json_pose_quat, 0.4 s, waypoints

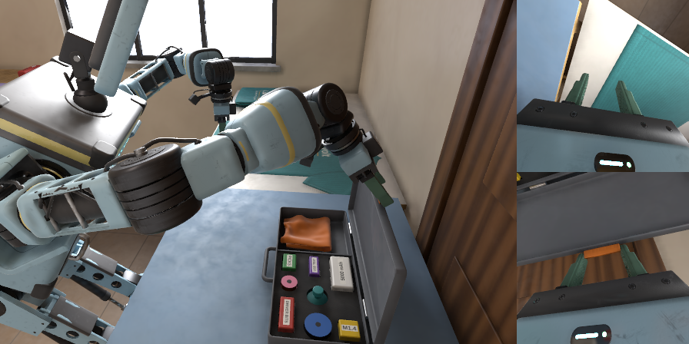R 737 -239 239, 62 -10 -77, 17 98 1, 60. L 421 268 138, -1 1 -100, -3 100 1, 50. Base. Camera 458 -780 603, 6 86 -50, 100 -8 0
{"right": {"position": [0.737, -0.239, 0.239], "rotation": [0.335, 0.084, 0.938, -0.025], "gripper": 0.060}, "left": {"position": [0.421, 0.268, 0.138], "rotation": [0.003, 0.015, -1.000, -0.003], "gripper": 0.050}, "base": [0.000, 0.000, 0.000]}

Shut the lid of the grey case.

{"right": {"position": [0.649, -0.226, 0.225], "rotation": [0.357, 0.086, 0.930, -0.027], "gripper": 0.058}}
